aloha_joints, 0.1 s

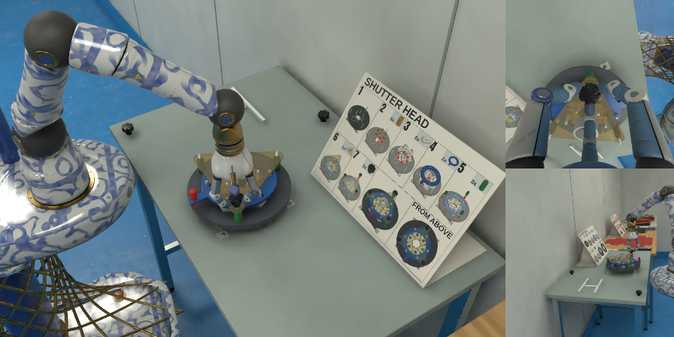R joints 60 27 39 107 -20 52 -150, 445 -210 122, 2 1 -100, -74 67 -1, 27, tips 0 -22 146, 19 11 146, -18 10 146. Torso joints 534. Base. Camera 278 -1025 994, 18 70 -69, 96 -29 -4
[1.043, 0.477, 0.674, 1.866, -0.352, 0.908, -2.617, 0.19, 0.000, -0.022, 0.146, 0.019, 0.011, 0.146, -0.018, 0.010, 0.146, 0.534, 0.000, 0.000, 0.000]

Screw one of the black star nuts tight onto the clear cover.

[0.943, 0.449, 0.545, 1.868, -0.281, 0.883, -2.149, 0.09, 0.000, -0.011, 0.142, 0.006, 0.004, 0.140, -0.006, 0.002, 0.139, 0.534, 0.000, 0.000, 0.000]
